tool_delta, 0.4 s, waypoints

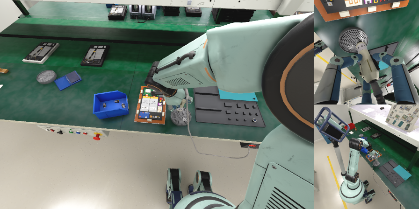R 113 514 334, 42 88 21, 59 -44 68, 31, tips 0 -20 145, 20 13 145, -22 13 145. Base. Head 5 58. Camera 636, 0 85 53, 100 0 0

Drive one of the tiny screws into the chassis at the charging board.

R498499501500500500485t498529484i467480476m540473461 B500500500
